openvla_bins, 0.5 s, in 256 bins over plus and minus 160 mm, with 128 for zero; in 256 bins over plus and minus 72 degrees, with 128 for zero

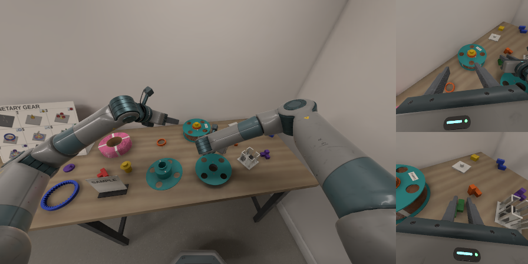R 150 64 789, 47 3 88, 81 39 -44, 28. L -144 -63 660, 33 3 94, 90 29 -32, 79. Base. Head 0 41. Camera 607, 0 -75 -66

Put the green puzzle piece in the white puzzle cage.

128 129 129 128 128 128 50 128 128 128 128 128 128 199 128 128 128 128 128
